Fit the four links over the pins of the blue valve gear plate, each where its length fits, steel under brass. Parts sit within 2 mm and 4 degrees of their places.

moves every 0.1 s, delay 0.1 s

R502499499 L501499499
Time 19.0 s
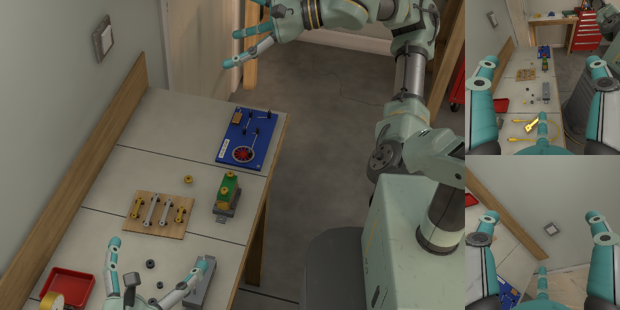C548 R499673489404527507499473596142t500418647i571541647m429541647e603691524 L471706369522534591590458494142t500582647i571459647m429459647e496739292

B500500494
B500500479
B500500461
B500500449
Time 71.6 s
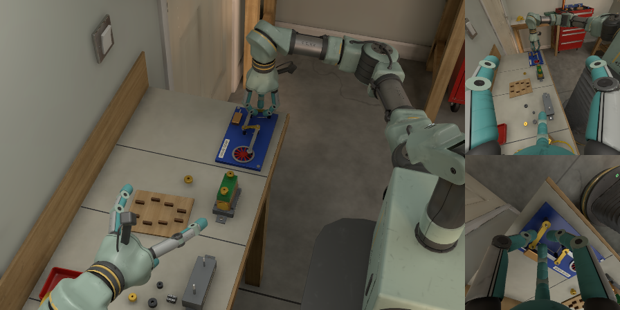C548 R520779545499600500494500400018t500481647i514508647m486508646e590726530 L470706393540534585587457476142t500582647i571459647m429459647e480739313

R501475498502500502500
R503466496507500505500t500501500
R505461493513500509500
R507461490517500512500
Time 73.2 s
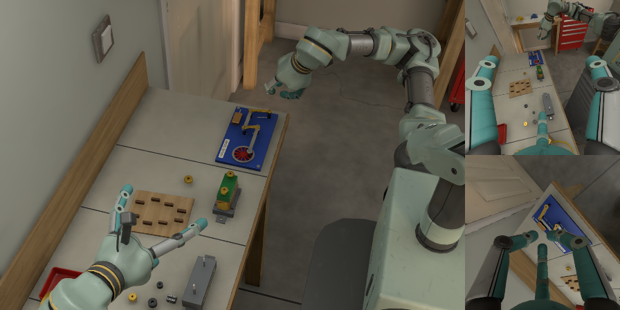C548 R530748531472587540488538408017t500483647i515508647m486508646e611717529 L470706393540534585587457476142t500582647i571459647m429459647e480739313

hold
hold
hold
hold
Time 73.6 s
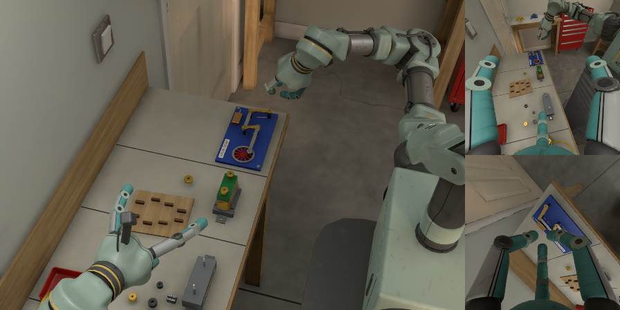C548 R531748531472587540488538408017t500483647i515508647m486508646e611717529 L470706393540534585587458476142t500582647i571459647m429459647e480739313

hold
hold
hold
hold
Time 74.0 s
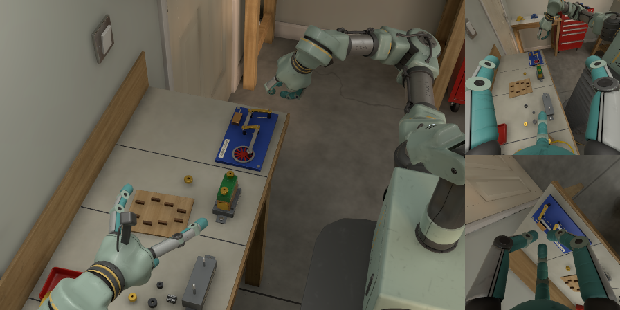C548 R530748531472587540488538408017t500483647i515508647m486508646e611717529 L470706393540534585587457476142t500582647i571459647m429459647e480739313

done
